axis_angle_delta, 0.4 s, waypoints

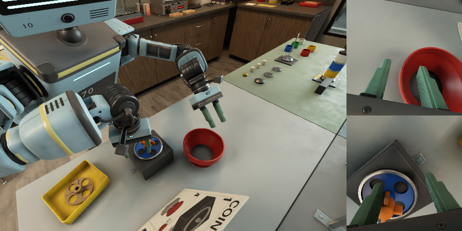R 494 -133 106, 0 1 -100, -67 -74 -1, 62. L 672 107 130, 69 -31 -65, -41 -91 -1, 40. Base. Camera 767 -310 550, -41 59 -69, 84 54 -3

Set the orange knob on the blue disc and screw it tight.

right position: -4.4 0.9 0.0; rotation: 0.01 -0.03 1.00 4.6; gripper: 6.2
left position: 0.0 0.0 0.1
base: 0.0 0.0 0.0
